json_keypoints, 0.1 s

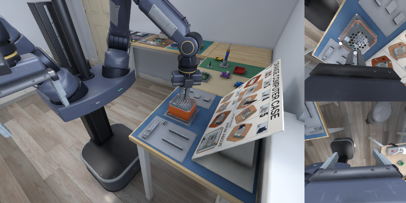R 362 -300 273, 0 0 -100, 0 -100 0, 110. L 510 145 114, 0 0 -100, 76 65 0, 11. Base. Camera 716 -312 484, -50 60 -62, 78 62 -4
{"right": {"points": [362.6, -300.1, 393.2, 362.5, -234.9, 273.3, 362.4, -364.9, 273.2]}, "left": {"points": [509.6, 145.5, 233.7, 521.1, 154.8, 113.6, 497.9, 135.0, 113.7]}, "base": [0.0, 0.0, 0.000]}

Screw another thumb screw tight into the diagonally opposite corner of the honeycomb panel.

{"right": {"points": [362.6, -300.0, 393.1, 362.5, -234.9, 273.1, 362.4, -364.9, 273.1]}, "left": {"points": [523.1, 175.5, 232.0, 528.2, 187.2, 112.0, 518.0, 162.9, 112.1]}}
